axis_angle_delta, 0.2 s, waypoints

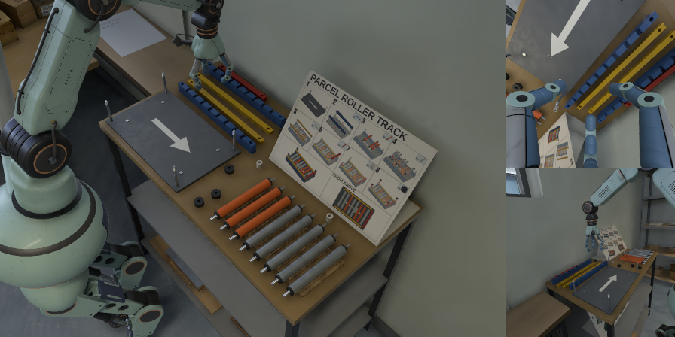R 466 182 199, -2 0 -100, 90 44 -2, 69, tips 0 -49 146, 34 20 147, -34 20 147. Base. Camera 83 -930 1108, 28 60 -75, 90 -43 0

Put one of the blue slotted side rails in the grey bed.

position: 2.0 3.1 -3.2; rotation: 0.02 -0.05 -1.00 10.8; gripper: 4.7; thumb: 0.0 1.4 0.0; index: -0.8 -0.5 0.0; middle: 0.8 -0.5 0.0
base: 0.0 0.0 0.0
